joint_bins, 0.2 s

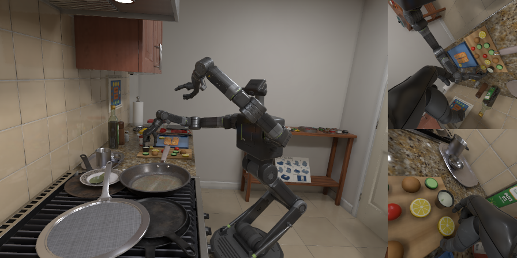R joints 79 45 -56 71 71 -70 1, 648 -313 946, 0 0 -100, 95 33 0, 44, tips 15 6 125, 15 88 126, 7 43 74, -10 40 66, -21 39 59. L joints 125 20 -74 55 133 -83 -132, 547 0 1325, 66 -63 -40, 74 46 49, 66, tips 15 -6 124, 24 -88 125, 6 -87 126, -10 -40 66, -22 -39 60. Torso joints 243. Base. Camera 959 1204 1417, -37 -90 -22, -93 37 6

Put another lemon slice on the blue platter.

128 128 128 127 128 128 127 118 128 129 128 128 127 128 128 128 128 128 128 128 128 128 128 128 128 128 128 128 128 128 177 128 128 128 128 128 128 128 128 128 128 128 128 128 128 128 128 128 128 128
